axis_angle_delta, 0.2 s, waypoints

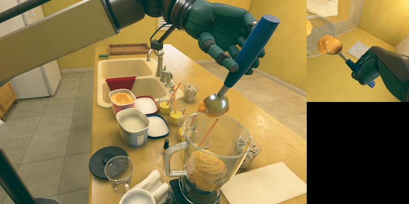R 815 361 1388, 62 -72 -32, 71 68 -14, 17, tips 15 29 122, 20 60 122, 4 60 123, -13 58 120, -28 57 107. Camera 818 62 1480, -40 74 -54, 87 49 3

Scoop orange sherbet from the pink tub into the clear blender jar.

position: -0.2 0.7 0.0; rotation: -0.75 -0.66 -0.01 9.9; gripper: 0.2; thumb: 0.3 3.6 -1.8; index: 0.1 -1.9 -0.7; middle: 0.0 -0.9 -0.4; ring: 0.1 -0.5 -0.2; little: 0.0 0.0 0.0
